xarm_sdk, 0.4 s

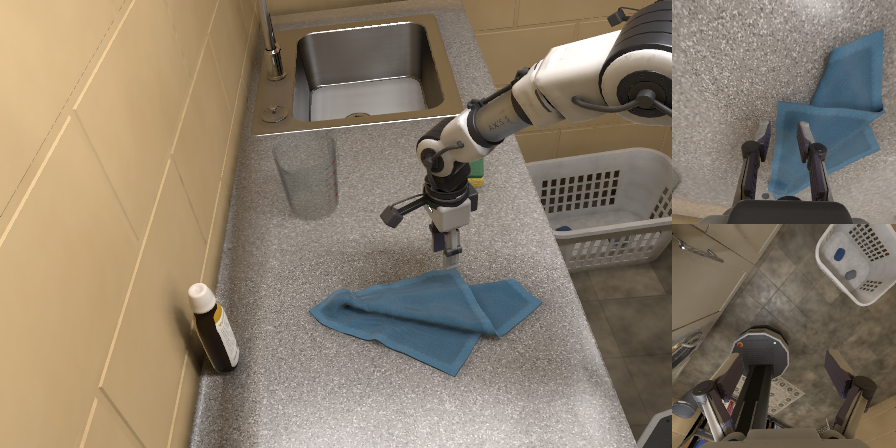R 563 -252 98, 0 0 -100, 0 -100 0, 96. L 623 346 62, 0 0 -100, -88 48 0, 34. Camera 215 907 803, 56 -46 -69, -71 -69 -11
right.set_servo_cartesian([562.7, -252.3, 97.9, -180.0, 0.1, -0.1])
right.set_gripper_position(850)
left.set_servo_cartesian([622.9, 345.8, 61.7, 180.0, 0.1, -118.8])
left.set_gripper_position(302)

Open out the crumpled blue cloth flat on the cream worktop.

right.set_servo_cartesian([562.7, -252.2, 97.9, -180.0, 0.1, -0.1])
left.set_servo_cartesian([621.5, 344.3, 49.2, 179.9, 0.1, -120.3])
